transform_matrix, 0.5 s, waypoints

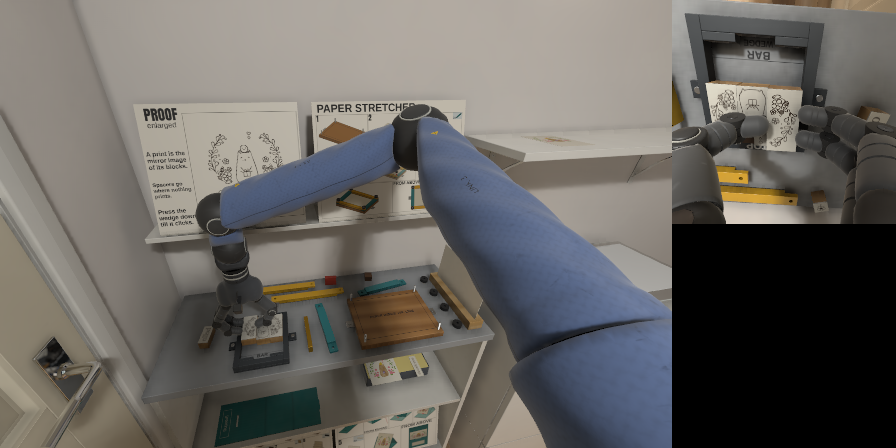R 710 66 40, -1 -1 -100, 7 100 -2, 29, tips 0 -28 159, 15 24 160, -15 24 160. Base. Head -16 28. Camera 145 -27 640, 85 -24 -47, -27 -96 0
matrix: -0.997 0.075 -0.005 0.710 0.075 0.997 -0.015 0.066 0.004 -0.015 -1.000 0.040; gripper: 0.029; thumb: 0.000 -0.028 0.159; index: 0.015 0.024 0.160; middle: -0.015 0.024 0.160
base: 0.000 0.000 0.000
head: -0.271 0.485

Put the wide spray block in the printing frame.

matrix: -0.997 0.075 -0.004 0.710 0.075 0.997 -0.014 0.066 0.003 -0.015 -1.000 0.033; gripper: 0.015; thumb: 0.000 -0.022 0.156; index: 0.015 0.020 0.159; middle: -0.015 0.019 0.157
